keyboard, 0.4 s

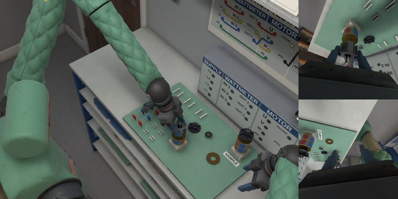R 310 1035 493, -42 89 17, -38 0 -93, 68. L 113 1103 739, 42 89 -17, 37 0 93, 53. Camera 1246, 0 78 62, 100 0 0

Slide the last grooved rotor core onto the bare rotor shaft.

L> f5 x10
